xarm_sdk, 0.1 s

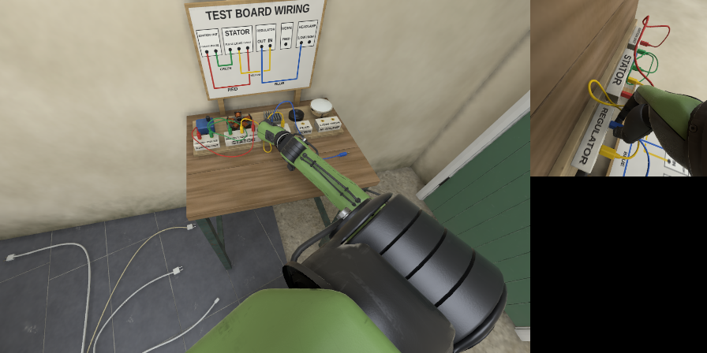R 585 -463 62, 59 -74 -32, 78 62 2, 0, tips 12 39 124, 15 59 126, 6 45 63, -10 43 55. Base. Camera 105 -44 613, 46 -37 -81, -63 -78 0
arm.set_servo_cartesian([585.5, -463.4, 61.8, 177.1, 71.1, 125.6])
arm.set_gripper_position(0)
arm.move_thumb(11.7, 39.1, 123.5)
arm.move_index(15.5, 59.3, 126.2)
arm.move_middle(6.5, 44.9, 62.5)
arm.move_ring(-10.4, 43.2, 55.4)
base.move(0.0, 0.0, 0.0)

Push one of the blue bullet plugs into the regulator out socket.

arm.set_servo_cartesian([585.9, -465.1, 55.4, 179.2, 70.5, 127.0])
arm.set_gripper_position(2)
arm.move_thumb(19.0, 67.7, 110.0)
arm.move_index(22.3, 26.9, 110.3)
arm.move_middle(6.4, 44.8, 62.3)
arm.move_ring(-10.4, 43.2, 55.3)
base.move(-0.1, 0.0, 0.0)
